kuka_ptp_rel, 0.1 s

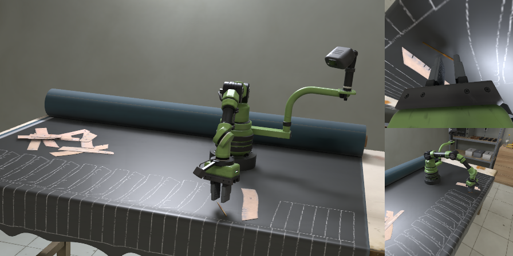R joints -4 75 53 -13 58 5, 435 38 37, 4 4 -100, -32 -95 -5, 22. Camera 1814 267 602, -94 -22 -25, -25 97 7

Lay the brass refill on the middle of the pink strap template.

PTP_REL {A1 -0.24, A2 0.46, A3 -1.48, A4 -1.19, A5 1.74, A6 -7.33}
